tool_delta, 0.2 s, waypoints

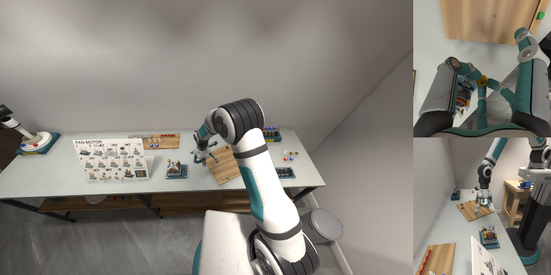R -24 825 502, 0 100 0, -37 0 -93, 16, tips 0 -16 132, 89 -29 145, 9 13 132, -9 13 132, -94 -30 144. Base. Camera 1808, 0 76 65, 100 0 0

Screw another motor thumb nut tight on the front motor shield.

R457528490500500478485t500506496i500500500m496496496r504495497l495499497 B500500500
